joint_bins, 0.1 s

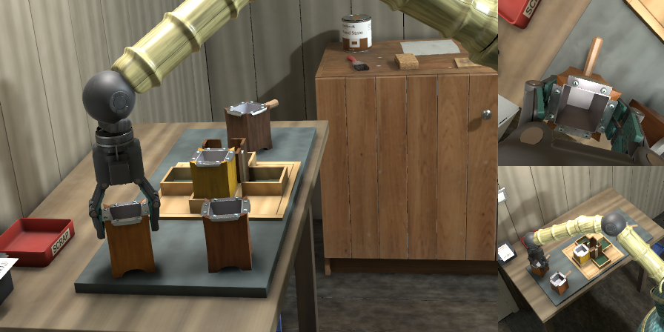R joints 127 4 28 72 -28 -62 114, 903 -52 106, 1 0 -100, -100 -8 -1, 80. Torso joints 519. Camera 775 1277 727, -7 -92 -38, -99 10 -8

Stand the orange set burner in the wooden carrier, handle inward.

131 130 129 129 128 124 120 154 128
